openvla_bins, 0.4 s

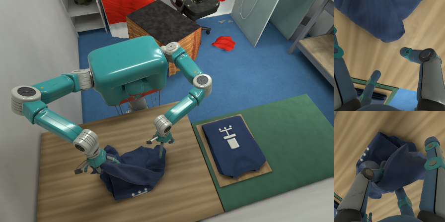R -299 261 873, 5 69 72, -20 -70 68, 2, tips 0 -8 122, 77 0 122, 0 7 126, -75 0 122. L -17 170 1062, 1 51 86, -98 -16 10, 51, tips 0 33 123, 96 0 108, 0 -32 123, -96 0 109. Base. Camera 1132, 0 -50 -86

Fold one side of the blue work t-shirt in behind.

128 128 128 128 128 128 0 128 128 128 128 128 128 128 128 128 128 128 128 118 144 147 128 106 91 105 128 128 128 128 128 128 128 128 128 128 128 128 128 128 128
